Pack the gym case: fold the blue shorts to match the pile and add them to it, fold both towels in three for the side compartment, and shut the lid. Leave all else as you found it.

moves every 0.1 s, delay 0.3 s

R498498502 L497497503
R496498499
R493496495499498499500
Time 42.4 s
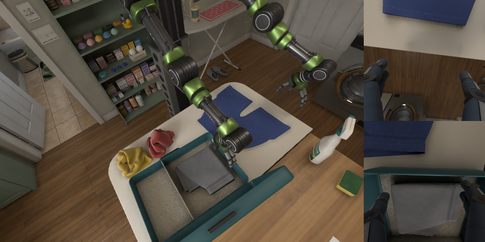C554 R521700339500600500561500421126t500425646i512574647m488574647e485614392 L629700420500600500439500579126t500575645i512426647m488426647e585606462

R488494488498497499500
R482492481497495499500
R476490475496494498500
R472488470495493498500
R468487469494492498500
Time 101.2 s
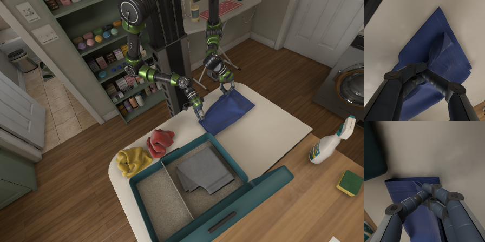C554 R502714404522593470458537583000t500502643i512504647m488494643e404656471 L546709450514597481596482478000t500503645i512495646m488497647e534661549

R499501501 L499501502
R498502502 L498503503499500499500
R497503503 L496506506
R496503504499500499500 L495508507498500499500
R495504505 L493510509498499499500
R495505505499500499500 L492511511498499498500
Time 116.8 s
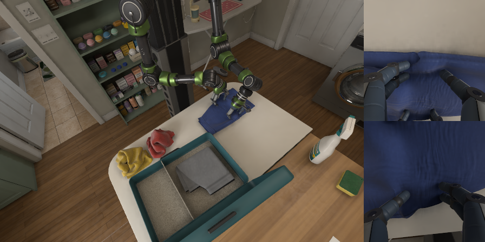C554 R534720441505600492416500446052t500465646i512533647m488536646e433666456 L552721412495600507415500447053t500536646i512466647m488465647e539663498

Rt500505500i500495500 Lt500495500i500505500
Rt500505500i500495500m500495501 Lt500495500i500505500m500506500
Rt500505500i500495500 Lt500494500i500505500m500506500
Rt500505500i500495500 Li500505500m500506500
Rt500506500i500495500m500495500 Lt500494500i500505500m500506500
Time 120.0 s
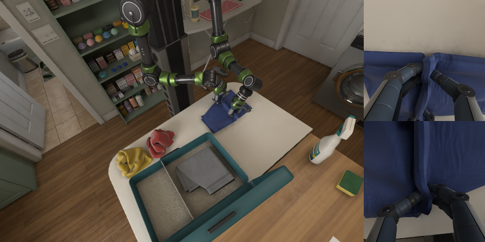C554 R534721441505600492415500447003t500491643i512510646m488512644e433666456 L552721413496600507415500447003t500515644i512496646m488495646e538663498

R499503501
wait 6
L500502501
hold
hold
L499503501
hold
hold
R499499501 L500499501
R499494501 L500494501
R499487501501499500500 L500487501
R499480501 L500480500
R500474500 L501474499
R501471500 L501470498
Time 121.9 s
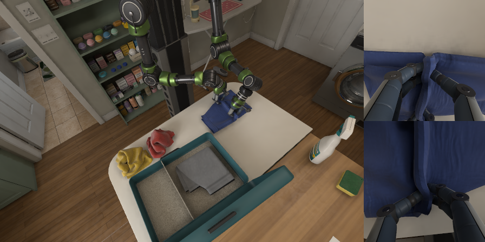C554 R534720441505600492415500447003t500492643i512510646m488512644e433666456 L552720413495600508415500447003t500515644i512496646m488496646e538663498

R502469499500499501500 L503468497500498500500
R502469498499498502500 L504468496500497501500
R503469496498497503500 L505468495500497501500
R504470494498497503500 L507468494500497501500
R505470493497496503500 L509468494500496500500
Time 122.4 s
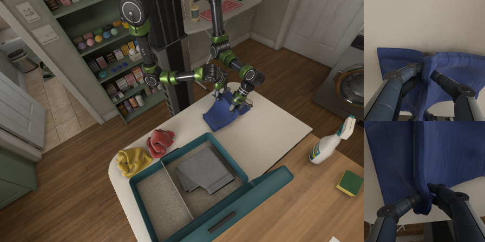C554 R535708440505600493416500446002t500492643i512510646m488512644e435666455 L553708412495600508416500446003t500515644i512496646m488496646e539663497

R505471492497496503500 L510469493500496500500
R506473492497496503500 L510472493501496500500
R506476492498497502500 L510475493
R505481493 L509480494500497500500
R503486495499498501500 L507485495
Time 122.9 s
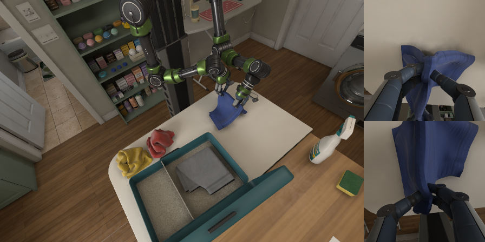C554 R537695437501599489419494441002t500492643i512510647m488512644e444666453 L556695410494600508419500442003t500515644i512496646m488496646e542661492

R501492498 L503491498
Rt500526484 L501495499
L500497500
hold
hold
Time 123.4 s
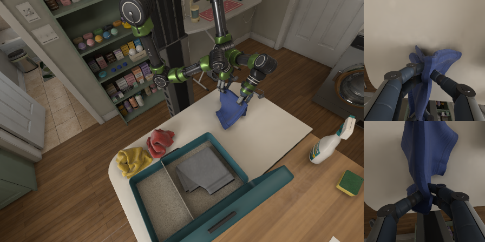C554 R539688434500599487421492439002t500492642i512510647m488512644e449666452 L559689408494599508420500439003t500515644i512496646m488496646e544660489

hold
R499499501
R499496501e501496500 L500495500e501495498
R499489501e501489500 L500488500e501488498
R499480502e501481500 L500479500e501480498
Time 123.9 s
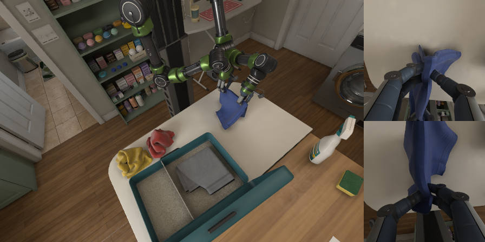C554 R539688434500599487421492439002t500492642i512510647m488512644e449666452 L559689408494599508420500439003t500515644i512496646m488496646e544660489

R499473502e502476499 L499471500e502475497
R499468502e504474499 L499467500e502473496
R499470501e503474499 L499468499e502473496
R499473501e502474500 L500472499e502473497
R499475501e501474500 L500473500e501473498
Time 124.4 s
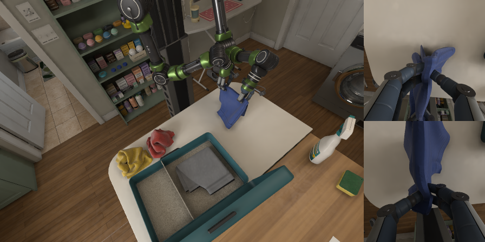C554 R539681434499599487421492439002t500492642i512510647m488512644e449658452 L559681408494599508420500439003t500515644i512496646m488496646e544652489

R499475501e501474500 L500474500e501473499
R499474502e501474500 L500473500e501473498
R499474502e501474500 L499474500e501474498
R499476502e500475500 L499475500e501474499
R499482501e498476500 L499481500e500476500
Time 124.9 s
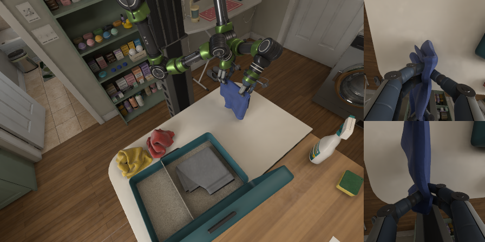C554 R539667434499599487421492439002t500492642i512510647m488512644e450647451 L560668407494599508420500439003t500515644i512496646m488496646e544640488

L500489500
hold
hold
hold
hold
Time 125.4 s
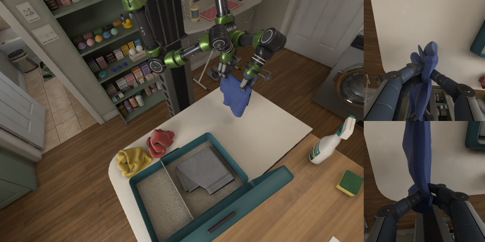C554 R539661434500599487421492439002t500492642i512510647m488512644e449638452 L559661407494599508420500439003t500515644i512496646m488496646e544632489

R499499502
hold
hold
hold
hold
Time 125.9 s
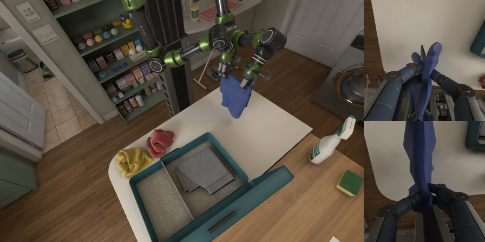C554 R539661434500599487421492439002t500492642i512510647m488512644e449639452 L560661407494599508420500439003t500515644i512496646m488496646e544632489

hold
hold
hold
hold
hold
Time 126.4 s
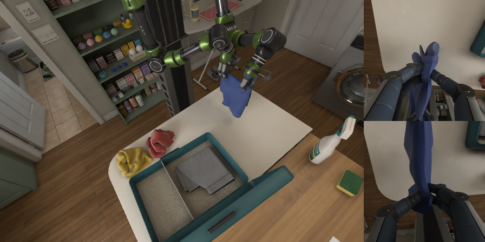C554 R539661434500599487421492439002t500492642i512510647m488512644e449639452 L560661407494599508420500439003t500515644i512496646m488496646e544632489

hold
hold
hold
hold
hold
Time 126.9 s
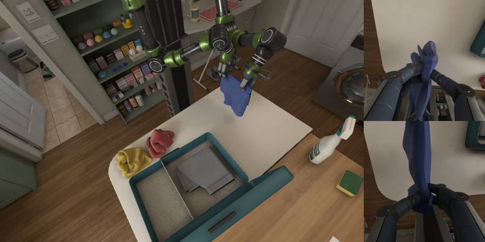C554 R539661434500599487421492439002t500492642i512510647m488512644e449639452 L560661407494599508420500439003t500515644i512496646m488496646e544632489

hold
hold
hold
hold
hold
